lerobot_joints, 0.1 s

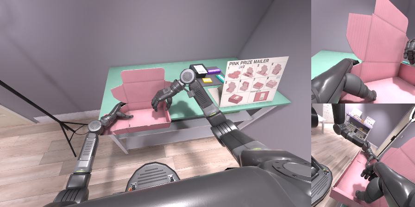R joints 37 25 -23 98 80 -98 -44, 410 -108 908, -14 12 -98, 3 99 12, 43, tips 15 18 125, 21 76 126, 4 76 125, -12 76 121, -28 95 107. L joints 8 13 -8 88 88 -41 -26, 495 78 823, 16 -85 -50, -91 7 -42, 74, tips 27 -3 123, 21 -92 126, 4 -92 126, -12 -93 122, -27 -95 107. Torso joints 306. Base. Head -10 50. Camera 80 -13 1390, 61 -11 -79, -17 -98 1
{"right_j1.pos": 36.8, "right_j2.pos": 24.8, "right_j3.pos": -23.3, "right_j4.pos": 98.1, "right_j5.pos": 80.3, "right_j6.pos": -98.0, "right_j7.pos": -43.5, "right_grip.pos": 44, "right_thumb_x.pos": 15.1, "right_thumb_y.pos": 18.1, "right_thumb_z.pos": 124.6, "right_index_x.pos": 21.1, "right_index_y.pos": 75.6, "right_index_z.pos": 125.7, "right_middle_x.pos": 4.0, "right_middle_y.pos": 75.9, "right_middle_z.pos": 125.3, "right_ring_x.pos": -12.3, "right_ring_y.pos": 75.8, "right_ring_z.pos": 121.4, "right_little_x.pos": -27.6, "right_little_y.pos": 95.1, "right_little_z.pos": 107.0, "left_j1.pos": 8.4, "left_j2.pos": 13.2, "left_j3.pos": -8.3, "left_j4.pos": 88.0, "left_j5.pos": 87.9, "left_j6.pos": -41.1, "left_j7.pos": -25.5, "left_grip.pos": 77, "left_thumb_x.pos": 27.2, "left_thumb_y.pos": -3.0, "left_thumb_z.pos": 122.6, "left_index_x.pos": 21.3, "left_index_y.pos": -91.9, "left_index_z.pos": 125.6, "left_middle_x.pos": 4.4, "left_middle_y.pos": -91.8, "left_middle_z.pos": 125.6, "left_ring_x.pos": -12.3, "left_ring_y.pos": -93.0, "left_ring_z.pos": 121.5, "left_little_x.pos": -27.2, "left_little_y.pos": -94.6, "left_little_z.pos": 107.2, "t1.pos": 305.7, "forward.pos": 0.0, "left.pos": 0.0, "turn_left.pos": 0.0, "pan.pos": -10.0, "tilt.pos": 50.0}

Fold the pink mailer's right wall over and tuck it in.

{"right_j1.pos": 39.9, "right_j2.pos": 22.0, "right_j3.pos": -27.3, "right_j4.pos": 97.1, "right_j5.pos": 76.8, "right_j6.pos": -98.6, "right_j7.pos": -39.8, "right_grip.pos": 53, "right_thumb_x.pos": 15.1, "right_thumb_y.pos": 13.2, "right_thumb_z.pos": 124.6, "right_index_x.pos": 21.1, "right_index_y.pos": 80.6, "right_index_z.pos": 125.7, "right_middle_x.pos": 4.0, "right_middle_y.pos": 80.9, "right_middle_z.pos": 125.3, "right_ring_x.pos": -12.3, "right_ring_y.pos": 80.8, "right_ring_z.pos": 121.4, "right_little_x.pos": -27.6, "right_little_y.pos": 98.1, "right_little_z.pos": 106.0, "left_j1.pos": 8.1, "left_j2.pos": 12.4, "left_j3.pos": -8.1, "left_j4.pos": 86.5, "left_j5.pos": 89.0, "left_j6.pos": -41.2, "left_j7.pos": -28.5, "left_grip.pos": 90, "left_thumb_x.pos": 12.1, "left_thumb_y.pos": 9.8, "left_thumb_z.pos": 120.2, "left_index_x.pos": 21.4, "left_index_y.pos": -92.1, "left_index_z.pos": 125.6, "left_middle_x.pos": 4.4, "left_middle_y.pos": -91.8, "left_middle_z.pos": 125.7, "left_ring_x.pos": -12.3, "left_ring_y.pos": -92.9, "left_ring_z.pos": 121.5, "left_little_x.pos": -28.0, "left_little_y.pos": -94.9, "left_little_z.pos": 106.5, "t1.pos": 305.3, "forward.pos": 0.1, "left.pos": 0.0, "turn_left.pos": 0.0, "pan.pos": -9.9, "tilt.pos": 50.0}
